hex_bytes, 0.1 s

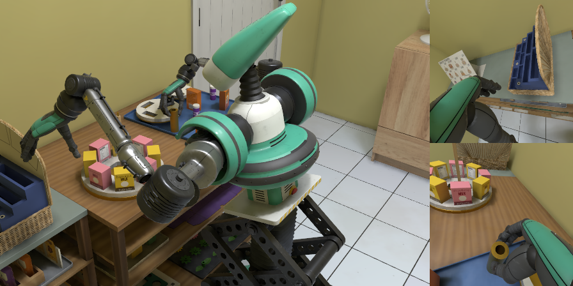R -148 907 1736, 13 91 -40, -95 0 -30, 27, tips 15 27 124, 23 68 125, 6 69 125, -10 40 63, -21 39 57. L -398 665 1039, 1 100 -1, 100 -1 -2, 96, tips 15 12 123, 21 -106 124, 4 -106 125, -13 -107 122, -28 -104 102. Base. Camera 1753, 1 52 86, 100 -2 0

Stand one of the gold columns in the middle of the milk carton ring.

84480A77E800800800E04800800800800800800800800800800800800800800800800800800800800800000800800800800800800800800800800800800800800800800800800
